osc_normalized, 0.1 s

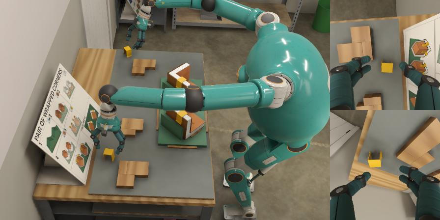R 734 -246 107, 34 32 -88, -69 73 0, 64, tips 0 -41 145, 12 40 146, -12 40 146. L 663 458 109, 0 26 -97, 100 1 1, 64, tips 0 41 145, 12 -40 146, -12 -39 146. Base. Camera 339 1304 1228, 9 -70 -71, -99 -17 4

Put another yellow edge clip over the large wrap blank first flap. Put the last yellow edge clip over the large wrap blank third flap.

[0.000, 0.000, 0.000, 0.000, 0.000, 0.000, -0.02, 0.000, 0.000, 0.000, 0.000, 0.000, 0.000, 0.000, 0.000, 0.000, 0.000, 0.000, 0.000, 0.000, 0.000, 0.000, -0.02, 0.000, 0.000, 0.000, 0.000, 0.000, 0.000, 0.000, 0.000, 0.000, -0.002, -0.027, -0.010]
